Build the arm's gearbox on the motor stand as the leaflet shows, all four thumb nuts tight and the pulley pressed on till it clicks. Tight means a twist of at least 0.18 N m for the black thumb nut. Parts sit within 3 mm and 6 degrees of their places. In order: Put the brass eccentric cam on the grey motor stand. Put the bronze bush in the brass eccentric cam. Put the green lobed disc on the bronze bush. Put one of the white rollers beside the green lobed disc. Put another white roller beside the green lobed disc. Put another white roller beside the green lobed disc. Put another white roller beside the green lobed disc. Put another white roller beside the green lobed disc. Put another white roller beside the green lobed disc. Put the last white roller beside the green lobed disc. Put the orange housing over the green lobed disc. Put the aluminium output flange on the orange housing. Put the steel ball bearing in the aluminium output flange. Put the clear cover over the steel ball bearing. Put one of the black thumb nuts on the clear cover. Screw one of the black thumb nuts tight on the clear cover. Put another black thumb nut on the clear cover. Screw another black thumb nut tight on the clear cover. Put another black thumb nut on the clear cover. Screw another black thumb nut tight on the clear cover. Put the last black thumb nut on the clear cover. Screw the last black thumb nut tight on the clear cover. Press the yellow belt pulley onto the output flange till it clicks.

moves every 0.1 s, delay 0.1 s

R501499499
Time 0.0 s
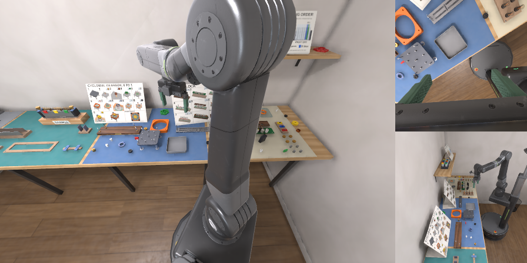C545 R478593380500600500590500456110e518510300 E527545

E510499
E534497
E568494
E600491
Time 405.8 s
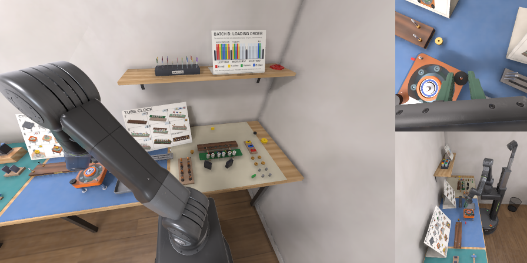C541 R370652356471588537579500562025e436530303 E491541

hold
hold
hold
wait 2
R502499500
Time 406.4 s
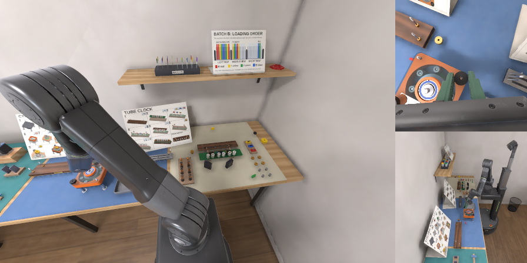C541 R369653356471588537579500562025e435531303 E491541

hold
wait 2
R501500500
R501501500
R501501499
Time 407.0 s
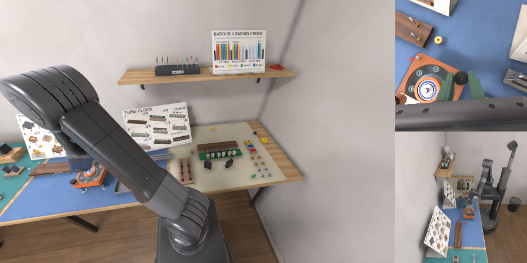C541 R370653356471588537579500562025e435531303 E491541

R501501499
R501502500
R501502500
R501501500
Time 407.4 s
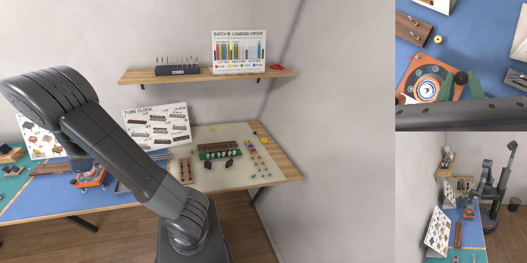C541 R370654356471588537579500562025e434531304 E491541

R501501500
R501502500
hold
R501501500
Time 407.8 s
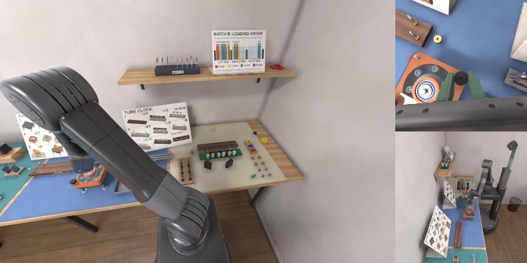C541 R370655356471588536579500562025e434532304 E491541

R501502500
R501502500
R501502500
R501502500
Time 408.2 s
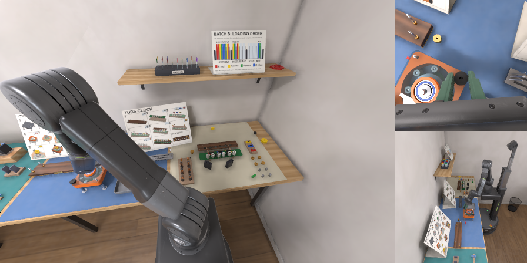C541 R369656356471588536579500562025e434532304 E491541

R501503500
R501499500
hold
hold
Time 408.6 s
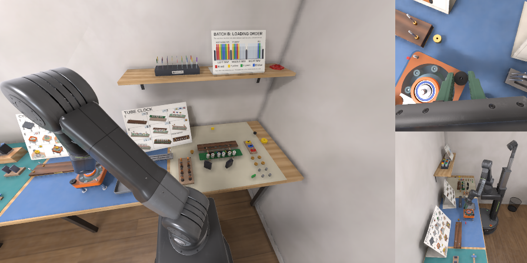C541 R369656356471588537579500562025e433532304 E491541

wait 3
R501499500500500500515
R501499500500500500513
hold
hold
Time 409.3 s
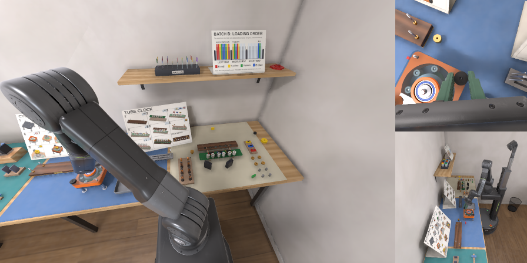C541 R369656356471588536579500562040e434532304 E491541

R501500500
hold
hold
hold
hold
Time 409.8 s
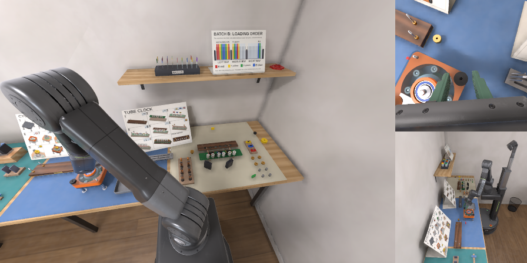C541 R369656356471588536579500562038e433532304 E491541

hold
hold
R501499501499500499500
R501499500497500497500
R502500499494500495500
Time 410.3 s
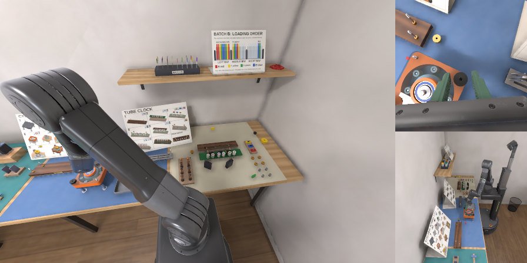C541 R369656357473590535579500562038e433532304 E491541

R502500499492500494500
R501500499490500492500
R501500499488500491500
R501500498487500490500
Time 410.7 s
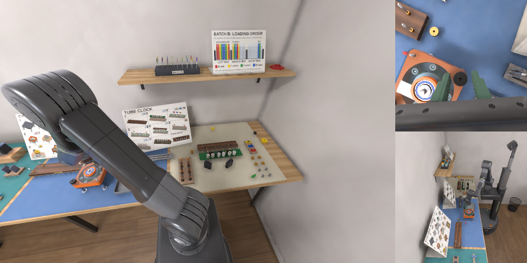C541 R370657356483596521579500562038e432534306 E491541

R502500498488500490500
R502499498489500492500
R502498499491500493500
R502499499493500495500
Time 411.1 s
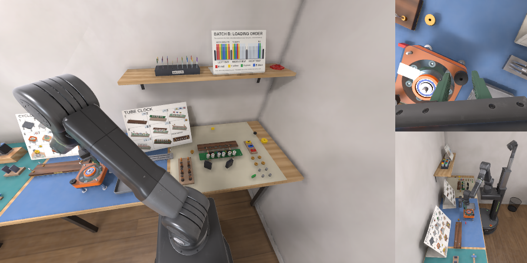C541 R370657356496600504579500562038e429538310 E491541

R501499499495500496500
hold
hold
hold
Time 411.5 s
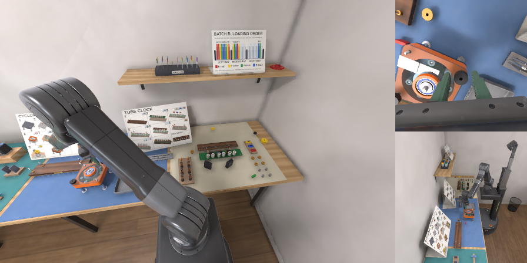C541 R370657355500600500579500562038e428539311 E491541

R501499499500500500493
hold
hold
R501499500500500500493
R501499500500500500493
